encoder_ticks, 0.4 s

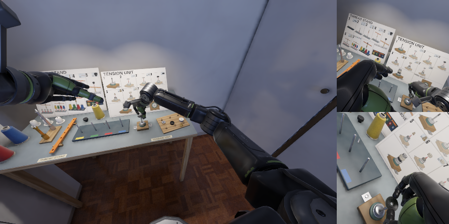R joints 73 16 -65 73 52 -71 27, 625 -25 84, -1 -1 -100, 91 42 -1, 12, tips 18 28 107, 18 65 108, 6 44 64, -10 42 57, -22 41 52. L joints 93 47 -53 126 65 -92 120, 464 105 349, 35 -66 -66, -87 -50 4, 96, tips 15 12 123, 21 -106 124, 4 -106 125, -13 -107 122, -28 -104 102. Torso joints 362. Camera 105 -25 522, 73 -24 -63, -31 -95 0
2882,2235,1309,2880,2642,1242,2350,12,18,28,107,18,65,108,6,44,64,-10,42,57,-22,41,52,3106,2580,1441,3486,2788,1000,3413,96,15,12,123,21,-106,124,4,-106,125,-13,-107,122,-28,-104,102,362

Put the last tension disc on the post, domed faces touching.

2873,2239,1307,2885,2635,1251,2353,0,18,30,105,18,61,106,6,44,64,-11,42,57,-21,41,52,3105,2580,1441,3485,2788,1001,3413,96,15,12,123,21,-106,124,4,-106,125,-13,-107,122,-28,-104,102,362
